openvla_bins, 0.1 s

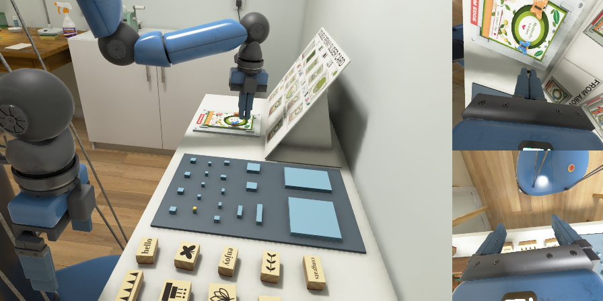R -228 141 440, -12 85 52, 6 -51 86, 94. L 51 -102 861, -7 86 51, 99 2 11, 6. Base. Camera 1226, 4 -86 -52

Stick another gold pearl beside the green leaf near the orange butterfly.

128 128 128 128 128 128 255 133 124 144 129 131 127 0 128 128 128
